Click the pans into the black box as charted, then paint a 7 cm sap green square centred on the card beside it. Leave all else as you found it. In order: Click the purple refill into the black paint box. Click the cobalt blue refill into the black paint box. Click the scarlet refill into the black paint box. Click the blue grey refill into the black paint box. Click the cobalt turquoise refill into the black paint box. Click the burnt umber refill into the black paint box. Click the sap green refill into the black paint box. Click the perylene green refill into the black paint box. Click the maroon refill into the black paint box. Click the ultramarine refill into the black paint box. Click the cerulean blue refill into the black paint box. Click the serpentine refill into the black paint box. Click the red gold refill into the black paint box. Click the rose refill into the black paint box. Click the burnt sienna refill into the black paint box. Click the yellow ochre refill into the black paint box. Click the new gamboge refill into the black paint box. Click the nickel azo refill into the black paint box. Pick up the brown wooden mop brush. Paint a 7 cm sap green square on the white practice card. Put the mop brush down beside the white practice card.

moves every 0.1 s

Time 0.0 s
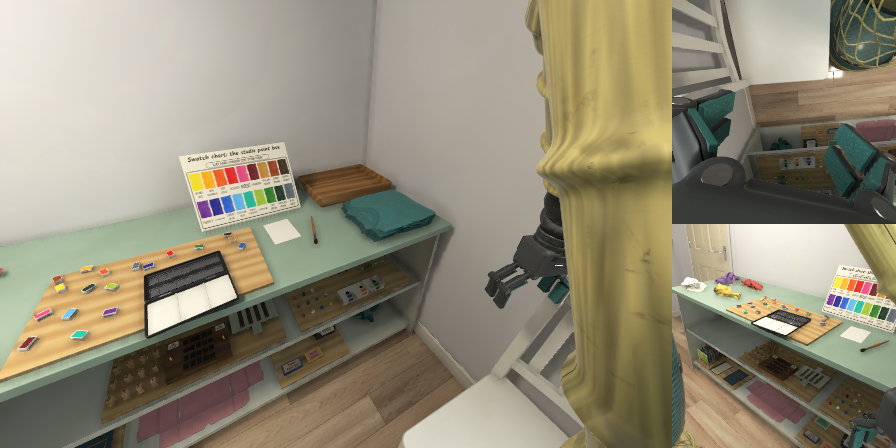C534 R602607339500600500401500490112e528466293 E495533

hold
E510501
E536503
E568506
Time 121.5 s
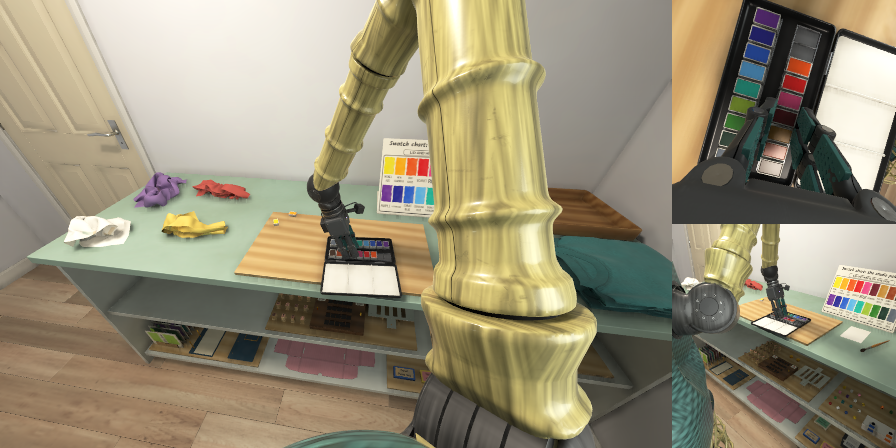C536 R513631396534594499495501400029e533476346 E460536

R500505500
R500502500499500500510
R500501500499500500509
hold
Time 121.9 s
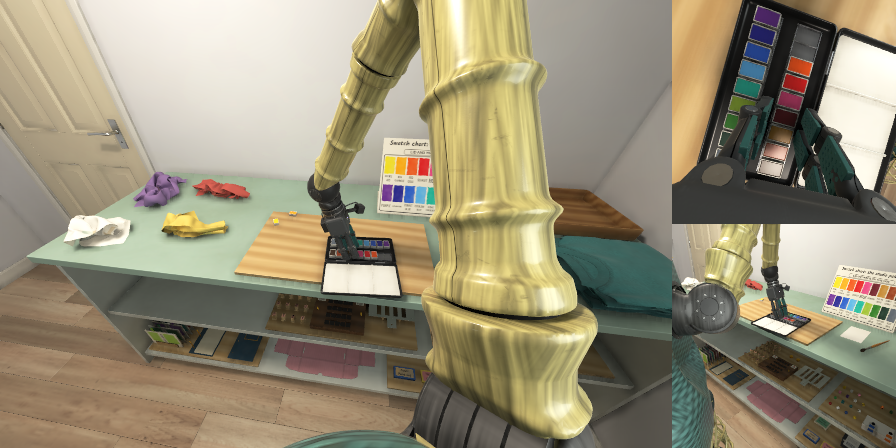C536 R514632396534594498495500400038e533476345 E460536

hold
R500498499
R500489499
R499481501500499500500
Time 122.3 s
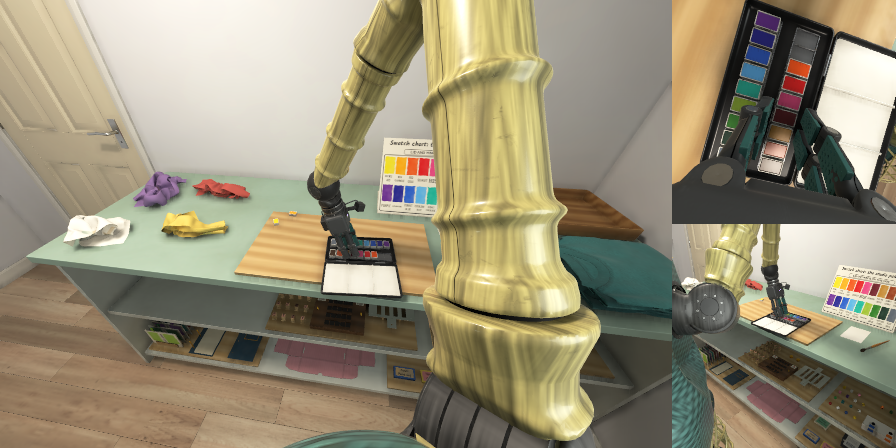C536 R514630396534594498495500400038e534475344 E460536

R494483507500496500500
R487490515500491499504
R477495528500483499500
R469496538500476500506
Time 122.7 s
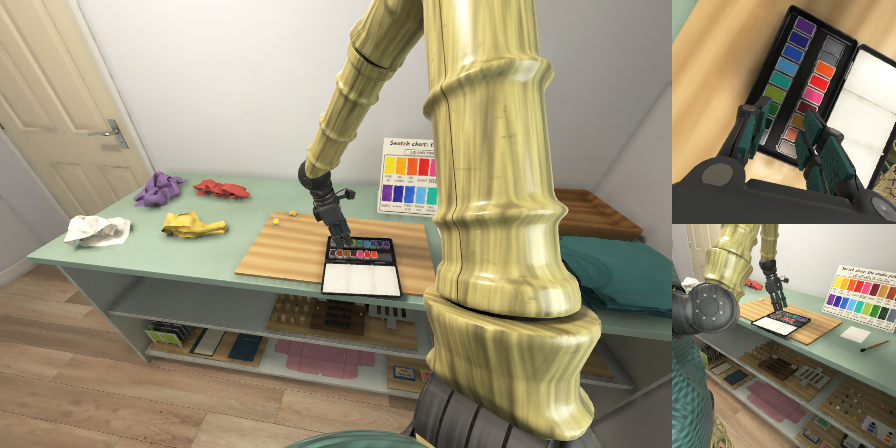C536 R506624405534594505515500401044e535475344 E460536

R466497542500474500500
R465497543501474500500e497516520
R464499542501473500500
R464500542501473501500
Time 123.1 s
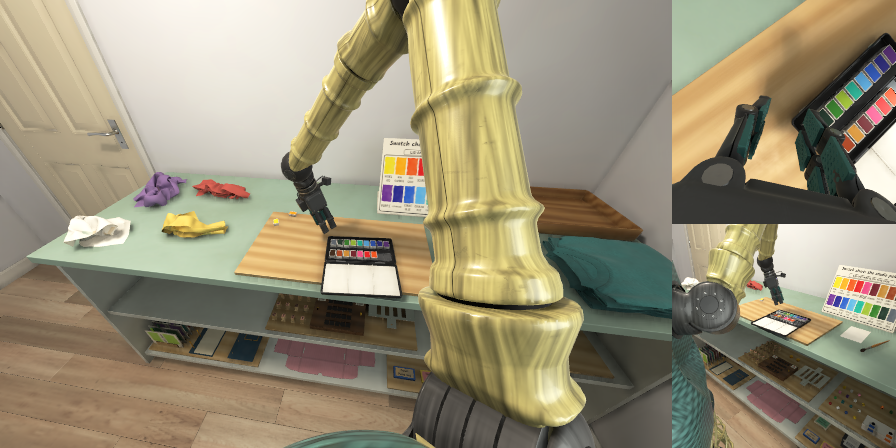C536 R491624424530594517552499415044e533482353 E460536

R464500542501473501500
R464500542501473500503
R464501542501473500500
R463502542501474501500e501526524
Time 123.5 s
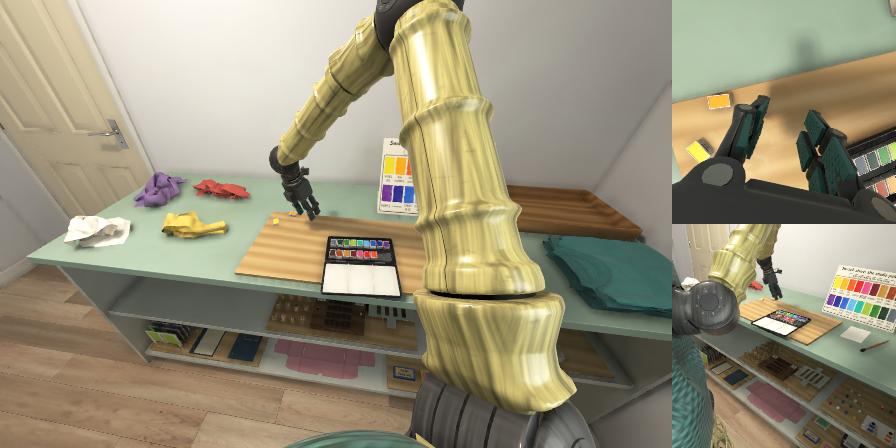C536 R477624440522594526578499438047e531491362 E460536

R463503542501474501500e502529525
R465505541501474501500
R473506531501479501500
R482505520501486501500
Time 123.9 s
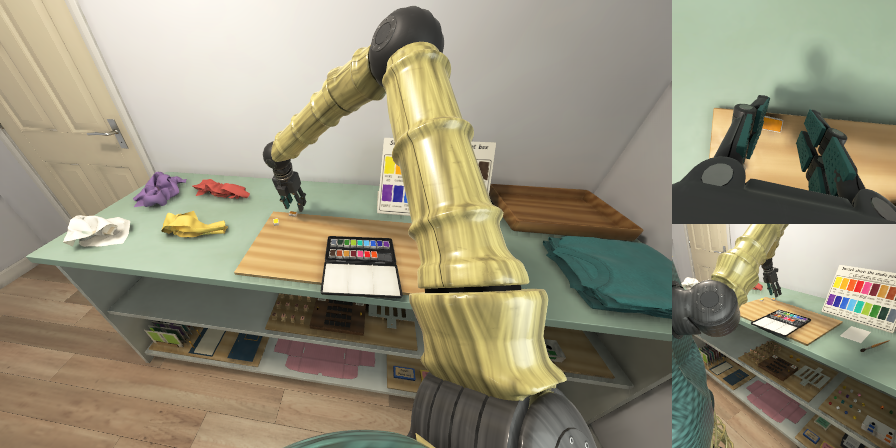C536 R462626457510594532596499471047e530503372 E460536

R491502510501493500500
hold
hold
R500500499501500501500
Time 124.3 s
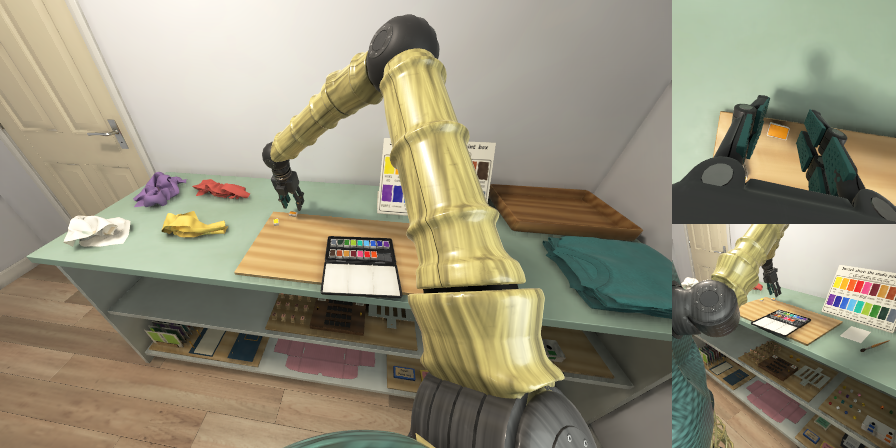C536 R460627459509594533597499475047e530506374 E460536

hold
hold
R499506499
R499513499
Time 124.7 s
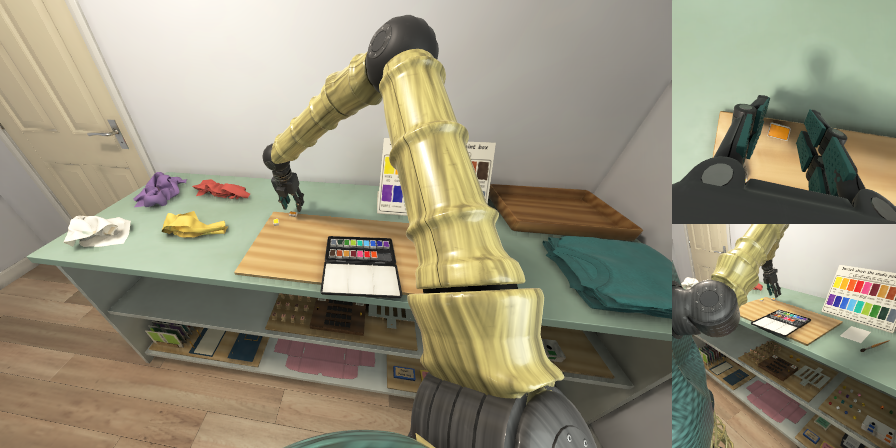C536 R460628459508594533597500475047e529506374 E460536

R499513499
R500509500
R500504499
hold
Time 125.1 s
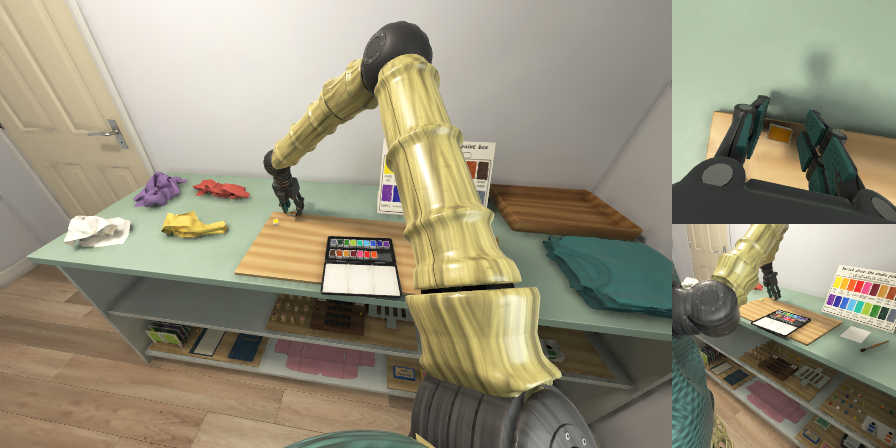C536 R460632459508594533597500475047e528507375 E460536

hold
R500499500500500500471
hold
hold
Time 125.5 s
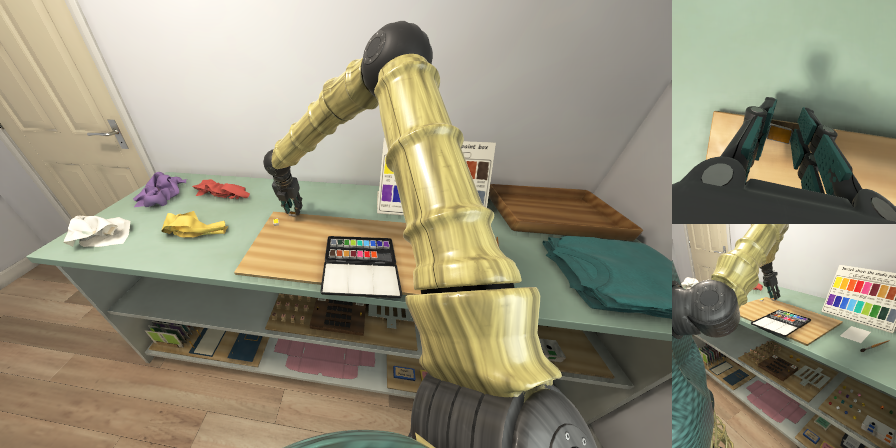C536 R460632459508594533597500475029e528507375 E460536

hold
hold
hold
R500487500
R501477498
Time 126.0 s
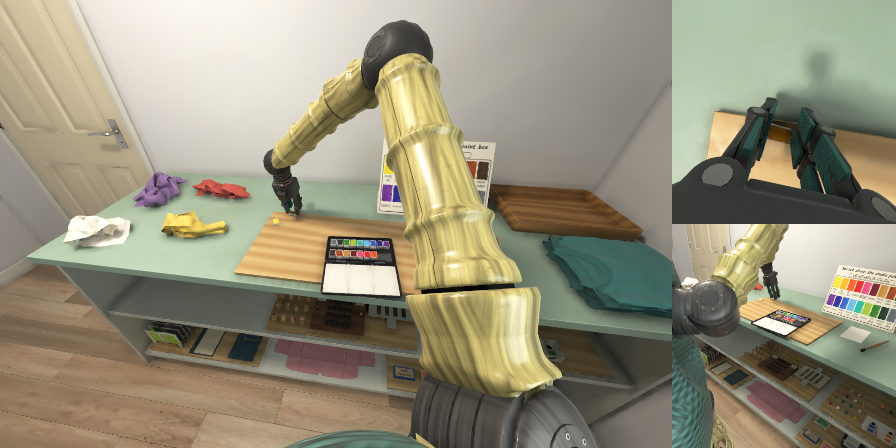C536 R460631459509594533597500475029e528506374 E460536

R508479492500504500500e511488493
R518489485500509500500
R531495476500515500500
R542495468499520500500
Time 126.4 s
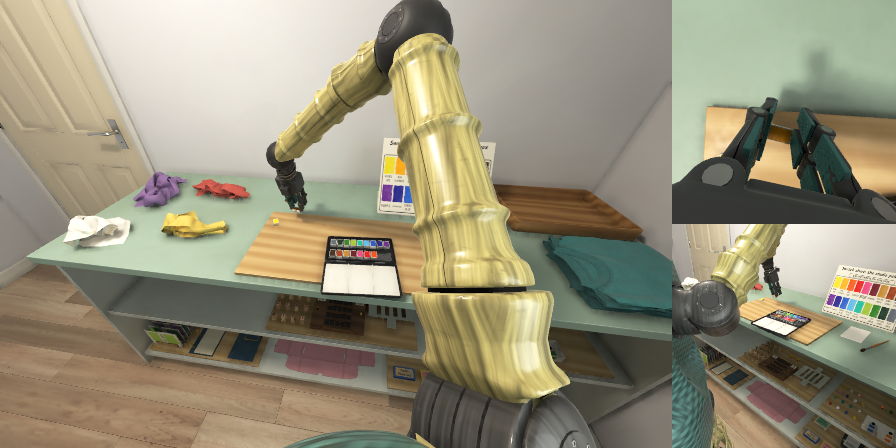C536 R468625452512594533593501463029e533499369 E460536

R547495463499523499500e514474479
R547496462499523499500
R547499463499523499500
R547499462499524499500
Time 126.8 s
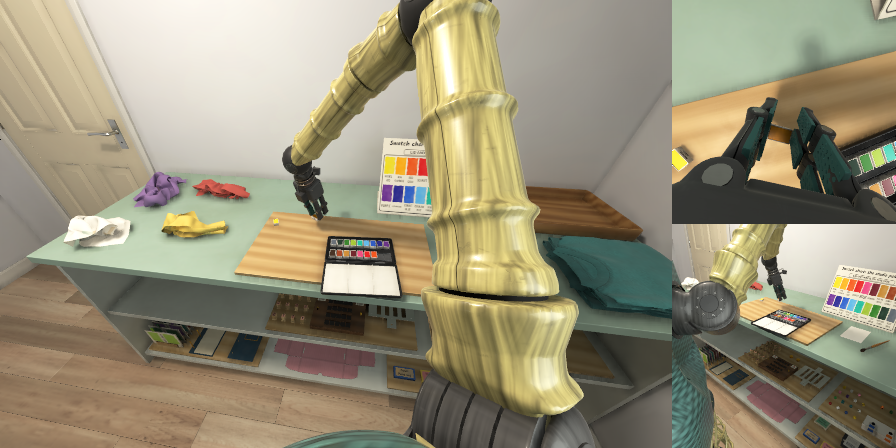C536 R489623437522594527575501434029e539487359 E460536

R547498461499524499500e512480480
R548499462499523499500e515482480
R548500462499523499500e513483480
R547501462499524499500e512484480
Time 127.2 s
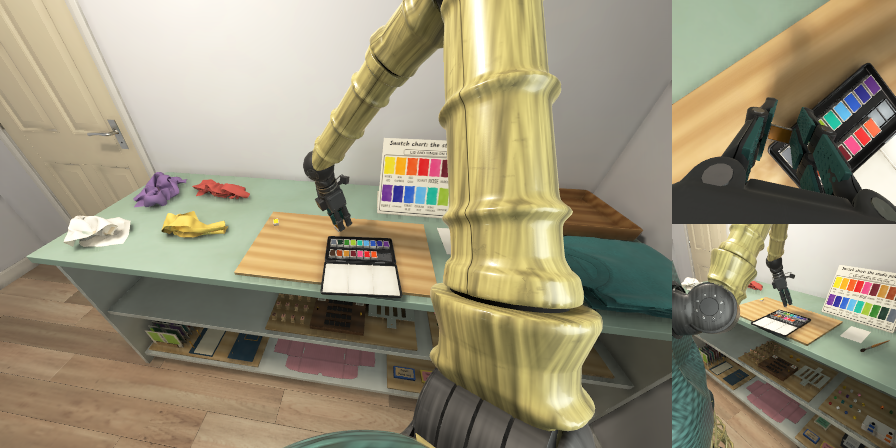C536 R509623420529594517548501412029e545479350 E460536

R546500462499524499500e512485481
R546501461499523500500e513486481
R547503461499523500500e513488482
R545504463499522499500e512490484
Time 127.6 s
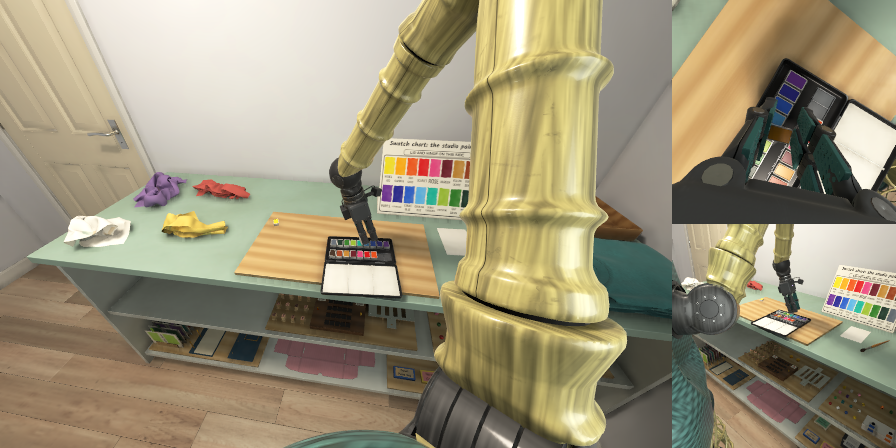C536 R527624406533594507519501402029e551473341 E460536

R535505471499518499500e508494489
R523505480499512499500e504497495
R511503490499506499500e501499499
R503501498500502499500e499500500
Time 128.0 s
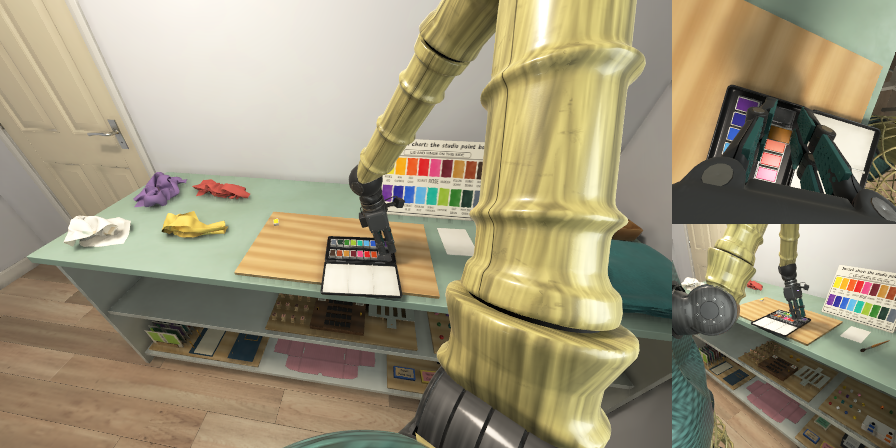C536 R541626394534594498496500400029e554471338 E460536

Re499500500
hold
R500500499
R499505499
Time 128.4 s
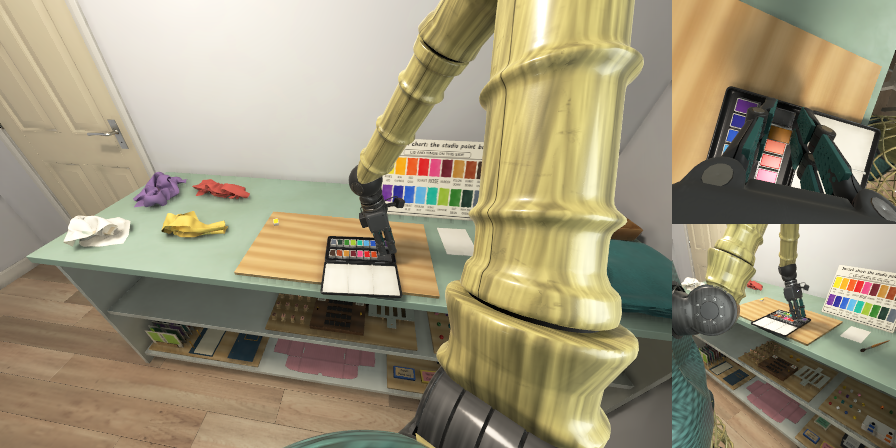C536 R541626394534594498495500400029e554471338 E460536

R499510499
R499511499
R500510499
R500510499
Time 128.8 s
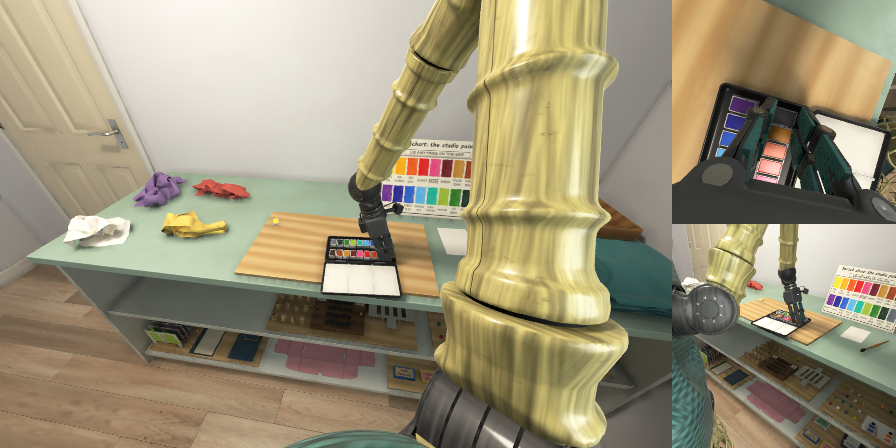C536 R541631394535594499495500400029e551473341 E460536

R500511500
R500509499
hold
R500509499
hold
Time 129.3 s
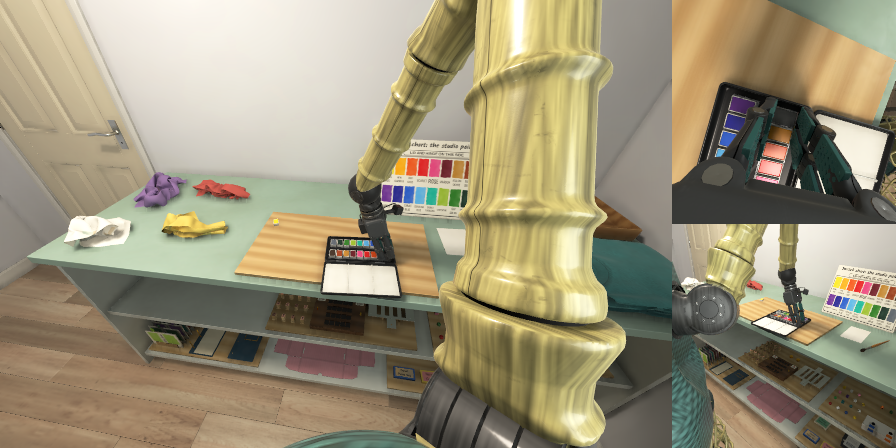C536 R541631395534594499495501400029e550473343 E460536

hold
R500505500
R500502500499500500510
R500501500500500500509
hold
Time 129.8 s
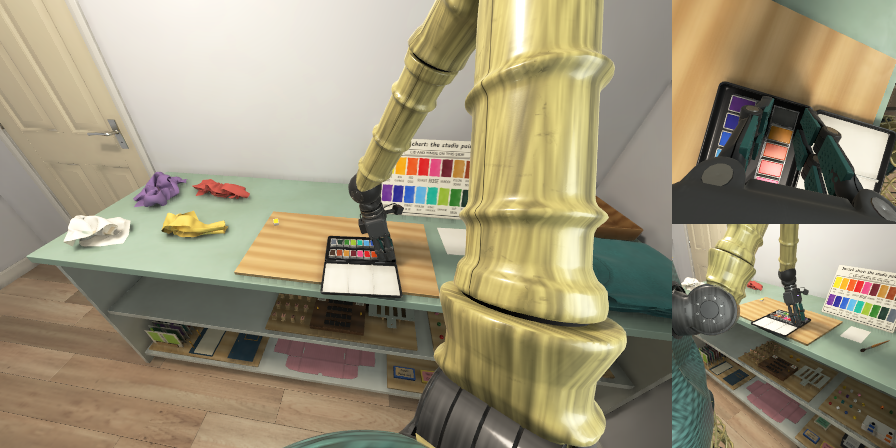C536 R541632394534594499495500400039e550473342 E460536

hold
R500497499
R500489499
R498481500
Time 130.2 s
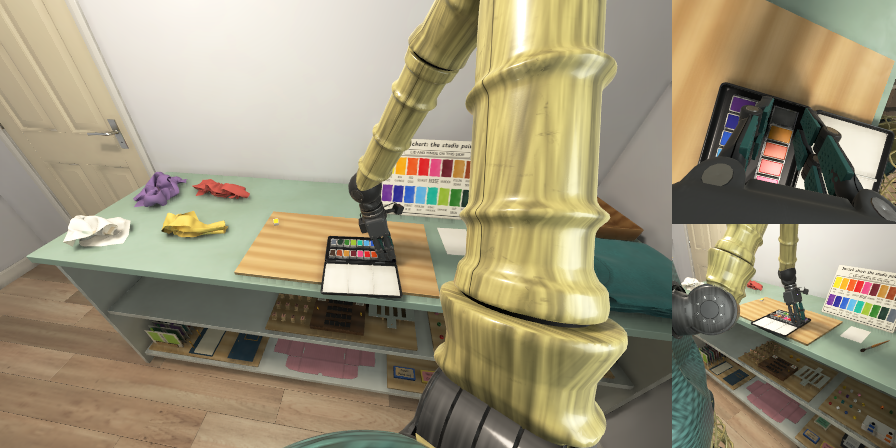C536 R541630394534594499495500400038e551472340 E460536

R490483504500499500500
R479490510500498500503e498501503
R464496519499497500500
R452497526499495500503
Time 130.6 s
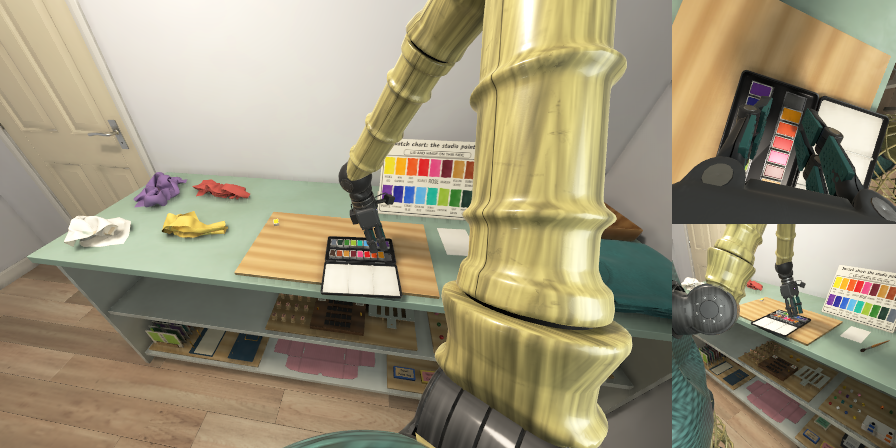C536 R532625399534594499498500400041e549472341 E460536

R446497528500494500500
R445497527500494500500e473513518
R446498527500494500500e474515519
R446500528501494501500e472516518
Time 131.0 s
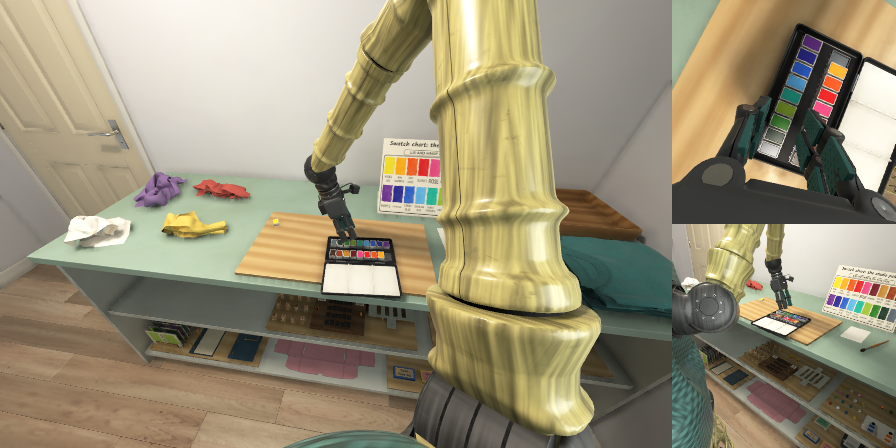C536 R509624411535594502507499400044e537478349 E460536

R445500528501494501500e470517517
R445500528500494501503
R445500528500494501500
R446502528501494501500
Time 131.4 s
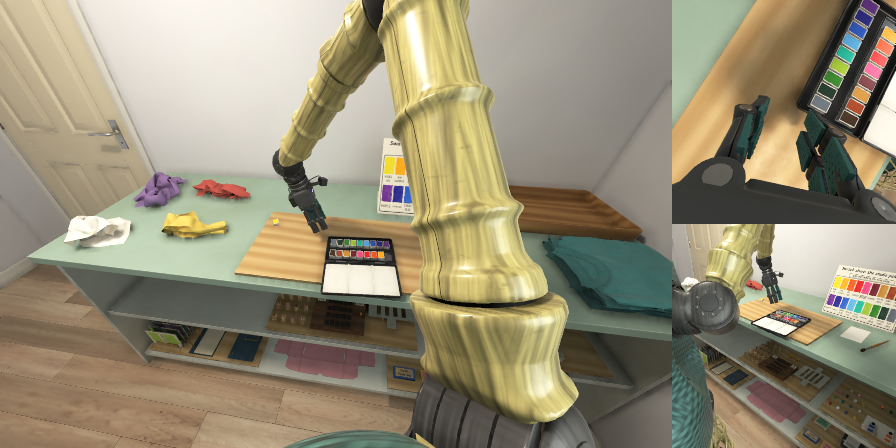C536 R484624423534594505516499401047e523486356 E460536

R446502528501494500500
R446502527501495500500e468526515
R446503528501494501500
R449505527501494501500
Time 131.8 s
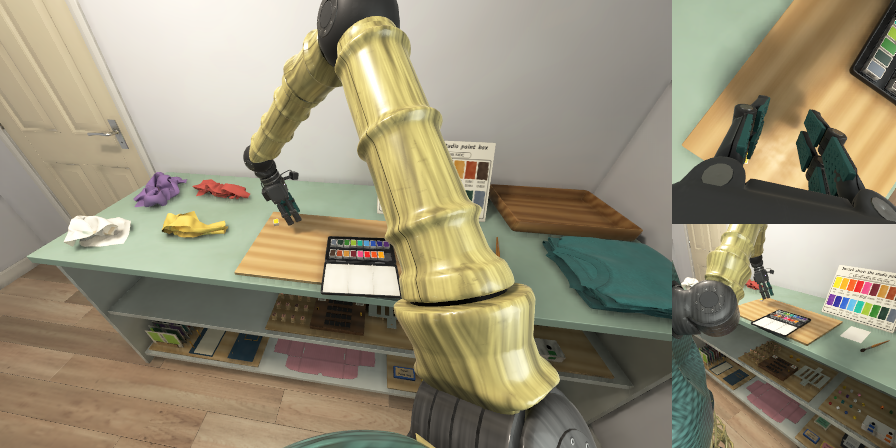C536 R461625436534594508524499403047e508498363 E460536

R460506521501496501500
R472505513500497500500
R487503507
R497501502501499501500
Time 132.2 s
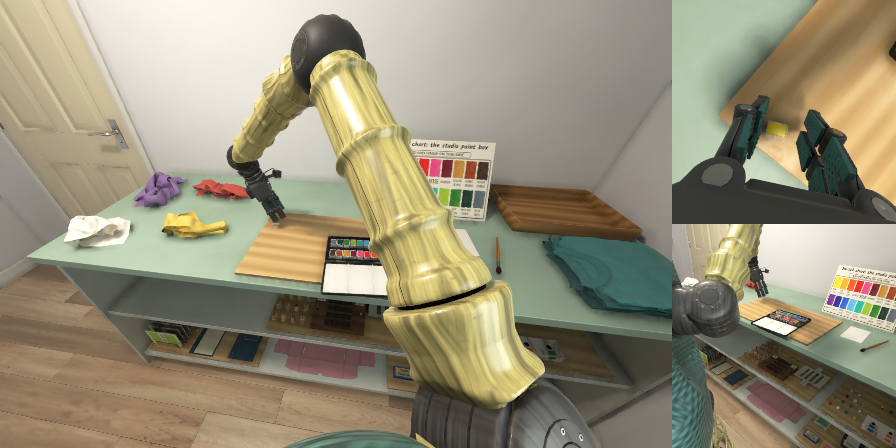C536 R448627442534594509528499404047e499506366 E460536

hold
hold
R500507501
R500514502500501500500
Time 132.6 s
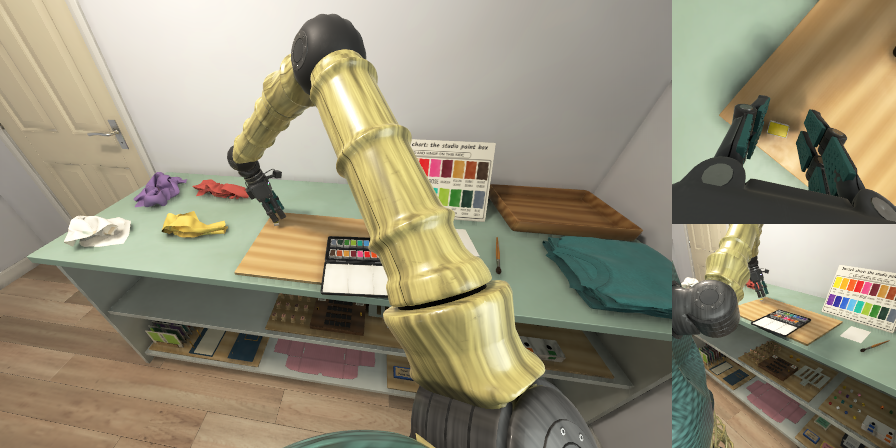C536 R448627442533594510529500404047e499506366 E460536

R500514501
R500508500
R500503499
hold
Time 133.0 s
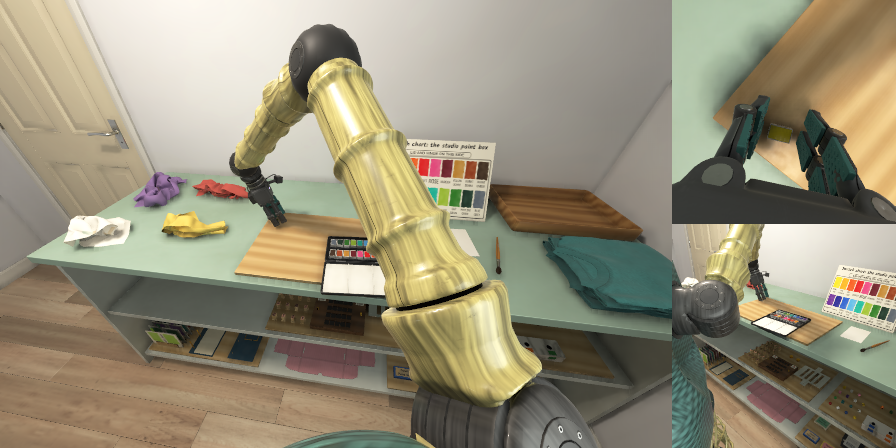C536 R448632443533594509528500404047e498509367 E460536

R500500500500500500471
hold
hold
hold
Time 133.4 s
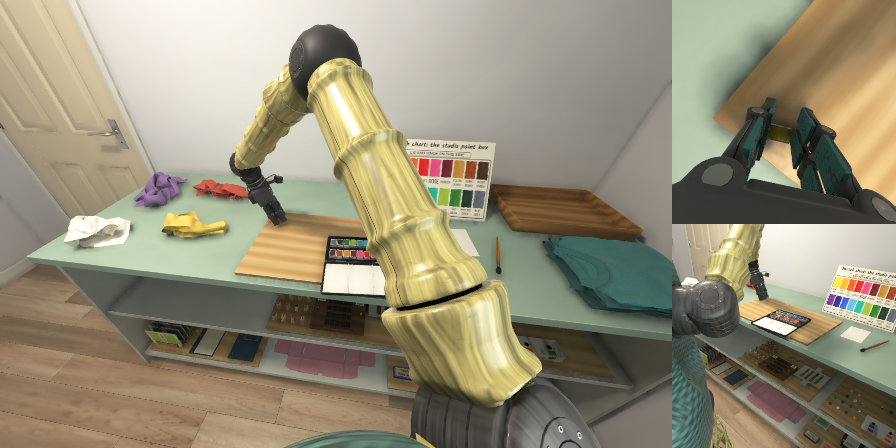C536 R448632443533594509528500404029e498509367 E460536

hold
hold
R500487499
R501477498
R509479494
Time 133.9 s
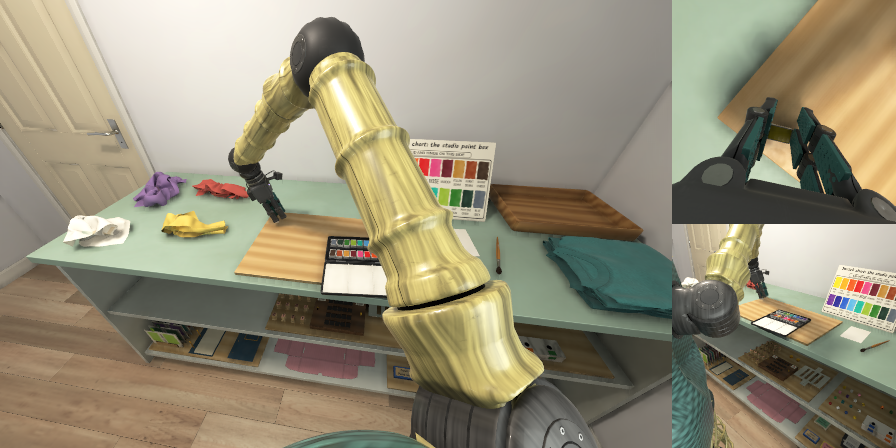C536 R448627442533594509528500404029e499506366 E460536

R519489490500502500500
R533495484500504500500e524480493
R545495478500505499500e532475491
R551495475500505500500
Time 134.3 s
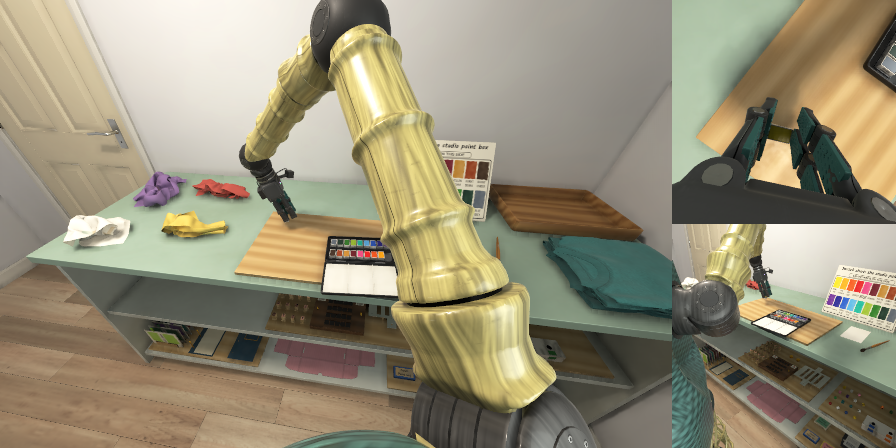C536 R462624436533594509523501403029e510497362 E460536

R551496474499505500500
R550498474499505499500
R550498475499505499500
R551498475499505499500
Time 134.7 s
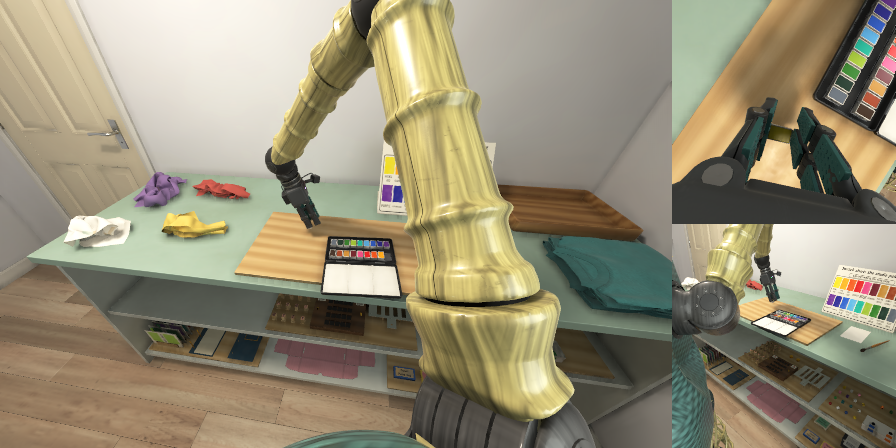C536 R484623425533594506517500401029e524486356 E460536

R551498474500505500500e532483486
R551499474500505499500e532484485
R551500475500506499500
R550500475499506499500
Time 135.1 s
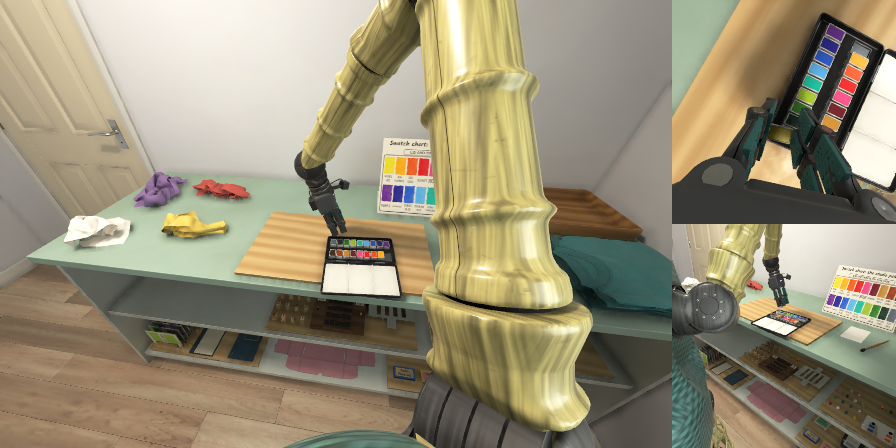C536 R506623414534594504509501400029e537479350 E460536

R550500475499505499500
R551501475500505500500
R551501474500505500500e528489483
R551502474500505499500e527490484
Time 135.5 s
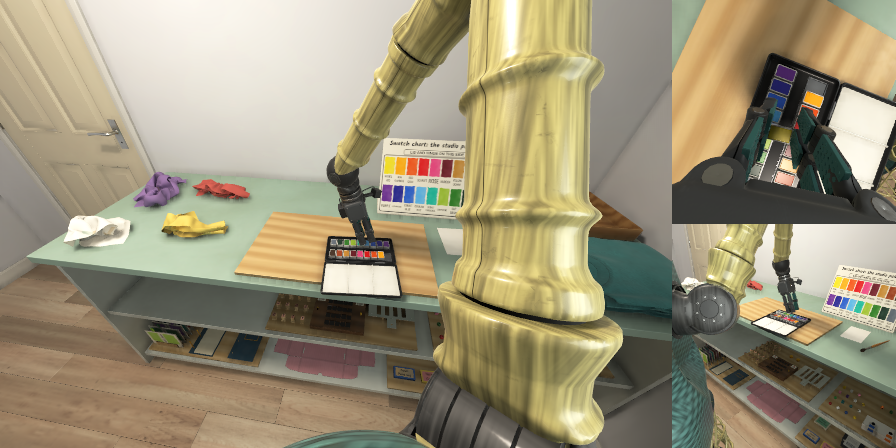C536 R529624403533594501501500400029e550473342 E460536

R549503476500505499500
R538504482499504499500
R525504488499503499500
R512502494
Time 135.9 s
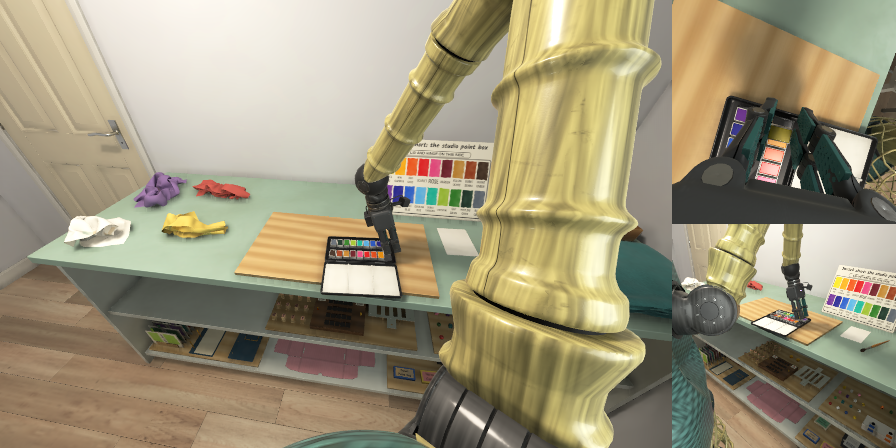C536 R545626394534594498495500400029e558471337 E460536

hold
hold
hold
R498504500
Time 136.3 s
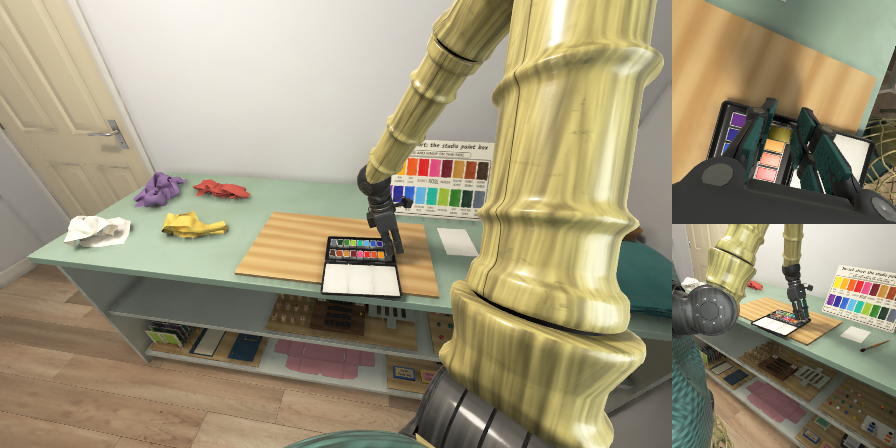C536 R546626394534594498495500400029e558470337 E460536

R496506500
R496507500
R498507500
R500508499
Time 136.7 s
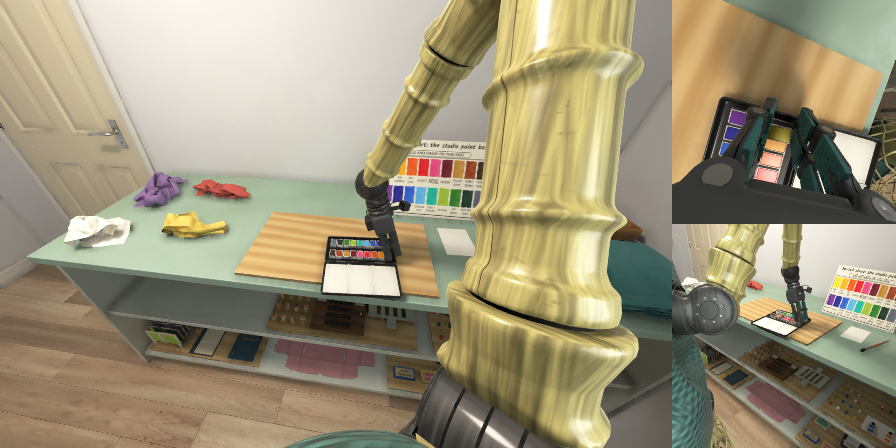C536 R545628394534594498495500400029e555472339 E460536

R500510499
R500515500
R500519500
hold
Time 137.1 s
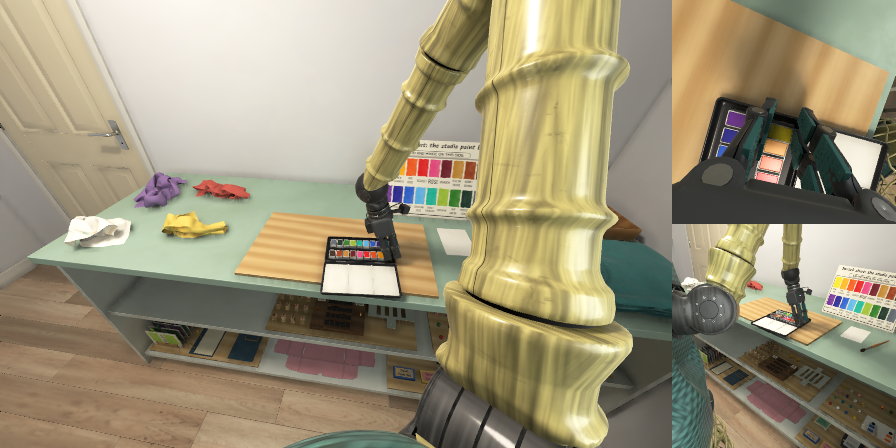C536 R545632394534594498495500400029e553473342 E460536

R499508499500500500500
hold
hold
R500504500e500502502
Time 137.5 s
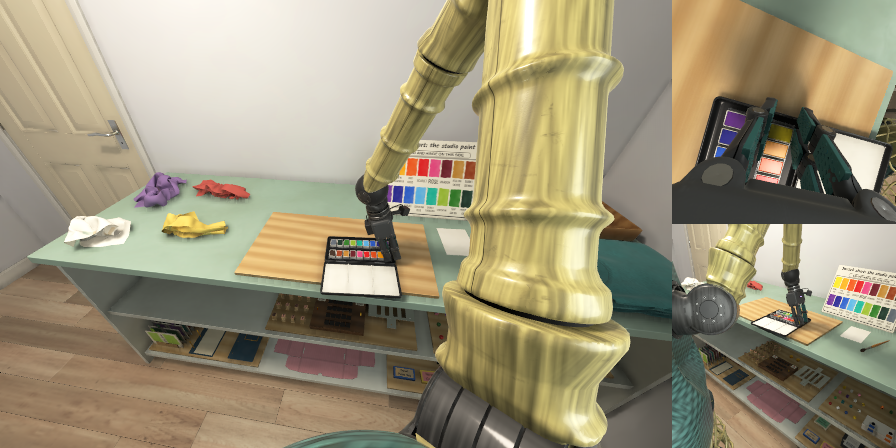C536 R545632394534594498495500400029e553473342 E460536

R500502500500500500510e502501501
R500501500500500500509e500500501
Re497500501
hold
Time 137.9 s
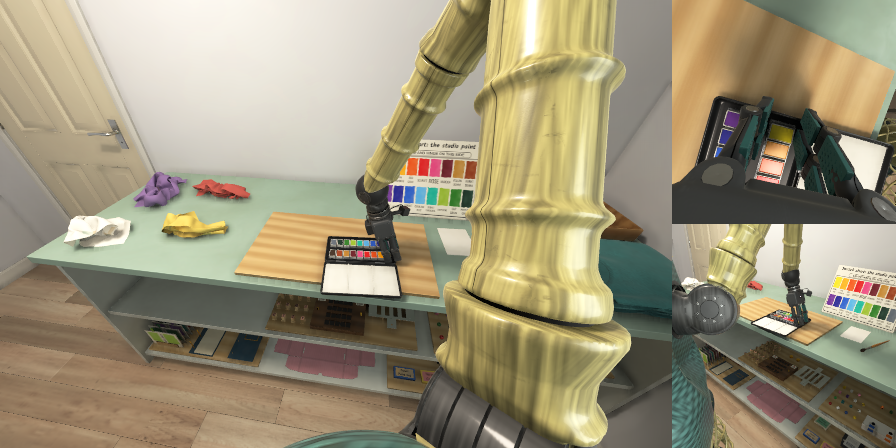C536 R545633394534594498495500400038e554474342 E460536

R500497499
R500489499
R500481499500501500500
R503482498500505500500
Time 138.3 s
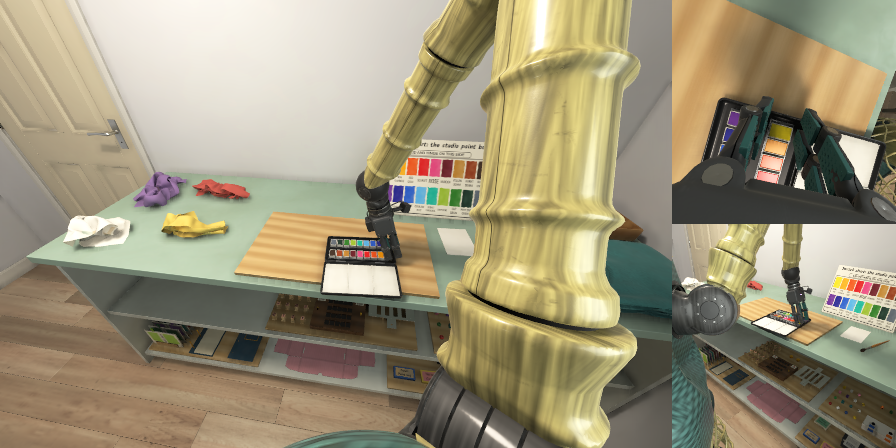C536 R546628394534594498495500400038e556471339 E460536

R507488497500511500505e509497493
R512491497500519500500e510498495
R516490496500524500507e507497494
R517489494500526500500e492495493
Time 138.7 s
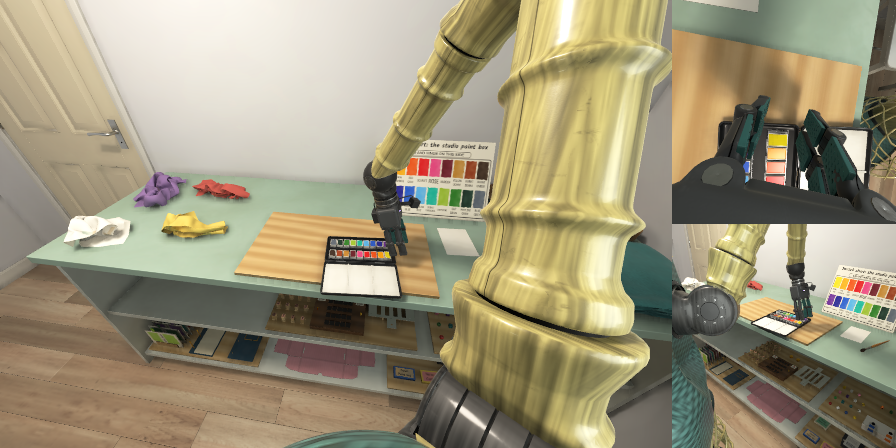C536 R551623392532594490469500405047e559470335 E460536

R516489494500527500503e480493493
R516489495500528500500e480494494
R516490495500528500504e481496496
R517491494499527500500e478497498
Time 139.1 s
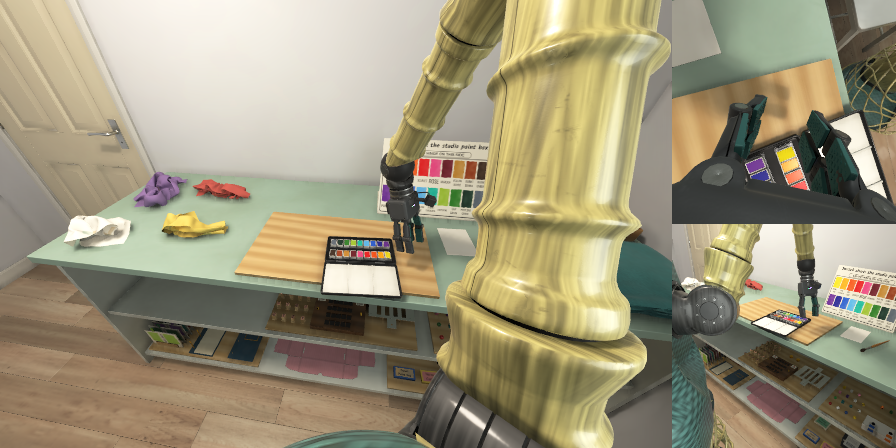C536 R558619390525594478433500426055e552467332 E460536

R516491495499527500500e481498499
R515491496500527500500e487499499
R517491495500527500500e485500500
R517491496500527500500e483501502
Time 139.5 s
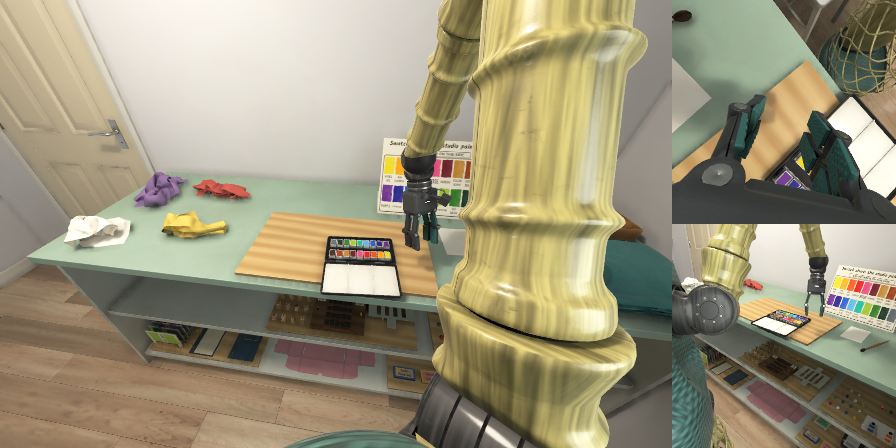C536 R565615388513594469408500460054e544466332 E460536

R515492496499527499500e482502504
R515492496499527499500e489502504
R516493496500527500500e496501503
R517493496500527500500e488504505
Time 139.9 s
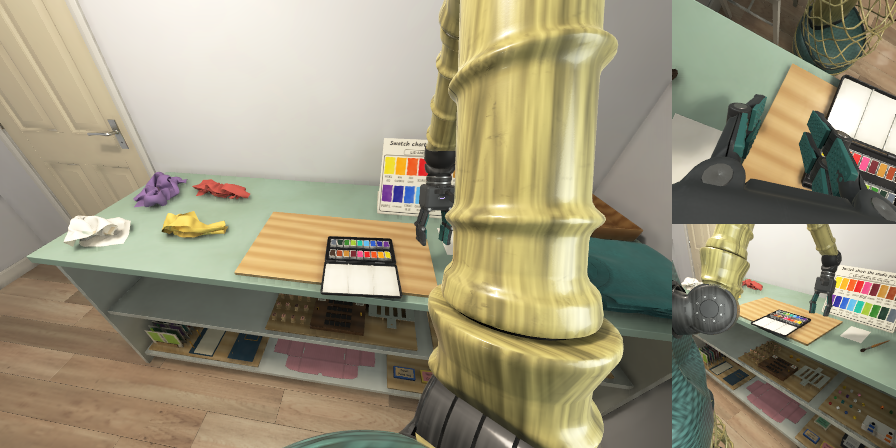C536 R572612387500594466400500501054e540467333 E460536

R516493497500527500500e488504506
R514493498500527500500e499502504
R515495497500526500500e506501502
R513498497500520500500e506501502
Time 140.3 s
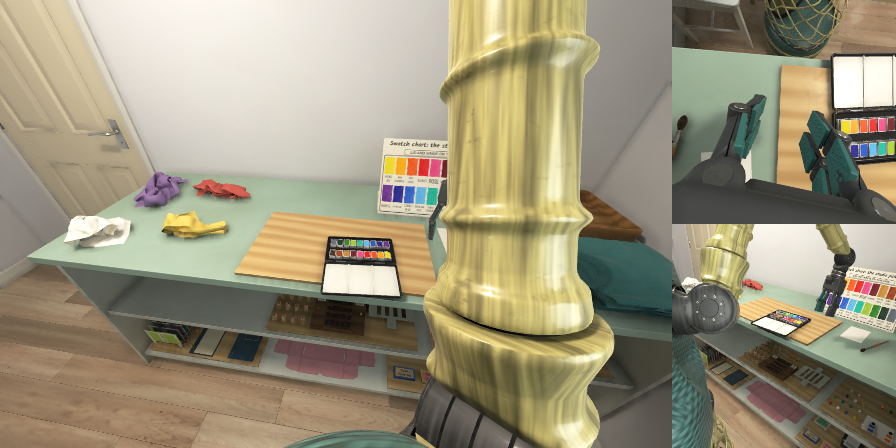C536 R579609386486594469409500541054e538468335 E460536

R508499499500513500500e504501502
R503500499500507500500
hold
hold
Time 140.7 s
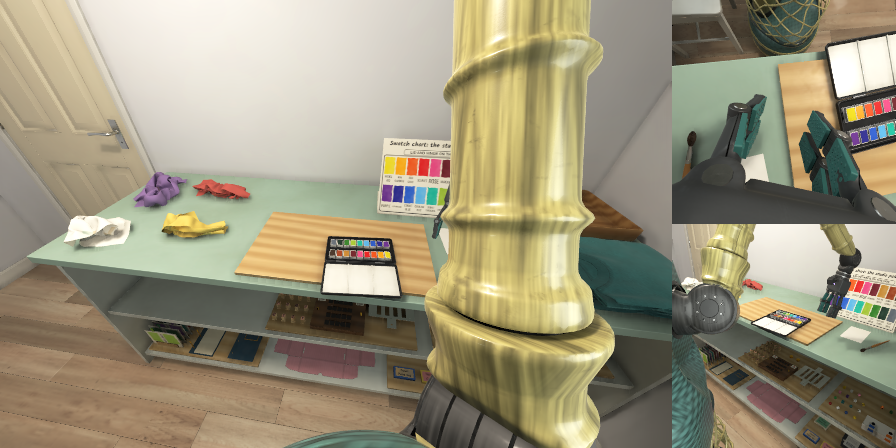C536 R581609385482594471415500552054e540468335 E460536

hold
R492499502499505500500
R484500503498512501492
R474505505497519503500
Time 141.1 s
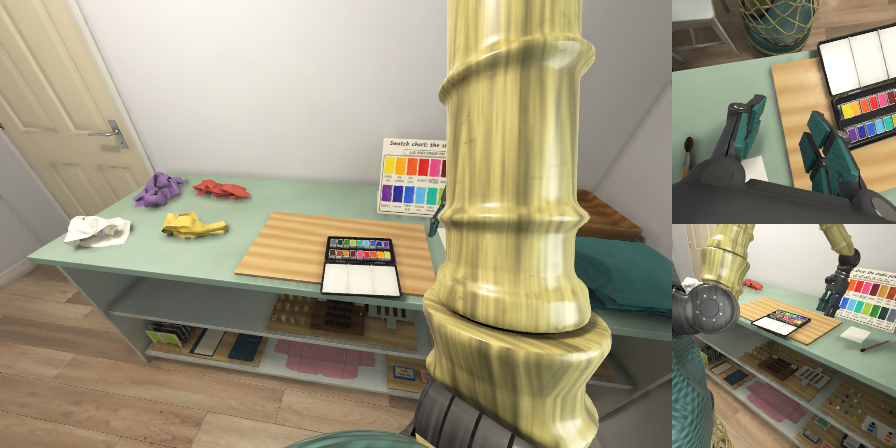C536 R578609386479593471420500560054e538469336 E460536

R466510507497525504486
R463513508497528505500
R462513509497529505500
R463514508498529506500e495505506
